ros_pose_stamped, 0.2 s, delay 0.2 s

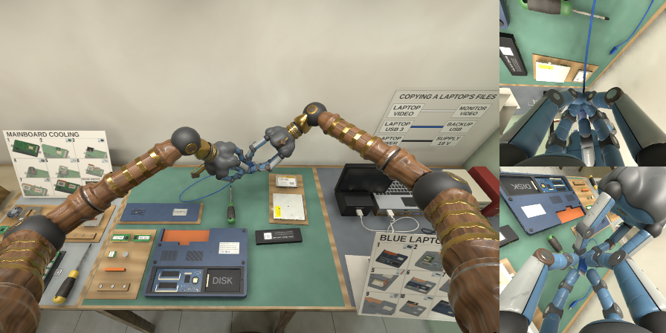R 716 -8 230, -26 76 -60, 95 32 0, 25, tips 0 -23 178, 19 0 176, 1 22 178, -21 -1 178. L 704 29 210, 32 -54 -78, 51 79 -33, 3, tips 0 11 176, 8 0 176, 2 -12 177, -11 2 176. Base. Camera 118 0 862, 68 0 -73, 0 -100 0
right_pose: {position: {x: 0.7163, y: -0.0084, z: 0.2301}, orientation: {x: -0.520, y: -0.729, z: -0.261, w: 0.362}}
right_gripper: {position: 0.0255}
right_thumb: {thumb_x: 0.0000, thumb_y: -0.0230, thumb_z: 0.1780}
right_index: {index_x: 0.0193, index_y: -0.0004, index_z: 0.1763}
right_middle: {middle_x: 0.0011, middle_y: 0.0221, middle_z: 0.1777}
right_ring: {ring_x: -0.0215, ring_y: -0.0008, ring_z: 0.1777}
left_pose: {position: {x: 0.7040, y: 0.0291, z: 0.2105}, orientation: {x: 0.221, y: 0.917, z: -0.236, w: 0.233}}
left_gripper: {position: 0.0033}
left_thumb: {thumb_x: 0.0000, thumb_y: 0.0111, thumb_z: 0.1764}
left_index: {index_x: 0.0085, index_y: 0.0004, index_z: 0.1758}
left_middle: {middle_x: 0.0024, middle_y: -0.0118, middle_z: 0.1769}
left_ring: {ring_x: -0.0109, ring_y: 0.0017, ring_z: 0.1764}
base: {forward: 0.0000, left: 0.0000, turn_left: 0.000}

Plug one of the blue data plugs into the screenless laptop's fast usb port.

right_pose: {position: {x: 0.7176, y: -0.0125, z: 0.2337}, orientation: {x: -0.520, y: -0.729, z: -0.261, w: 0.362}}
right_gripper: {position: 0.0296}
right_thumb: {thumb_x: 0.0000, thumb_y: -0.0248, thumb_z: 0.1785}
right_index: {index_x: 0.0244, index_y: -0.0004, index_z: 0.1787}
right_middle: {middle_x: -0.0001, middle_y: 0.0249, middle_z: 0.1789}
right_ring: {ring_x: -0.0241, ring_y: -0.0002, ring_z: 0.1784}
left_pose: {position: {x: 0.7041, y: 0.0333, z: 0.2164}, orientation: {x: 0.221, y: 0.917, z: -0.236, w: 0.233}}
left_gripper: {position: 0.0000}
left_thumb: {thumb_x: 0.0000, thumb_y: -0.0037, thumb_z: 0.1671}
left_index: {index_x: -0.0147, index_y: 0.0003, index_z: 0.1599}
left_middle: {middle_x: 0.0003, middle_y: 0.0138, middle_z: 0.1596}
left_ring: {ring_x: 0.0126, ring_y: -0.0002, ring_z: 0.1600}
